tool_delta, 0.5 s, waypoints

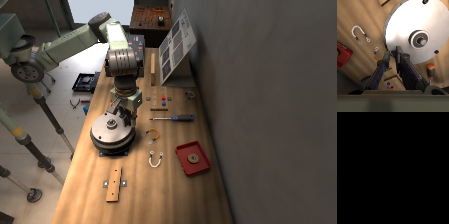R -104 518 429, 0 100 0, -89 0 45, 14. Camera 636, 5 73 68, 100 -7 0

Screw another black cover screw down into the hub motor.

R503505500500501363500
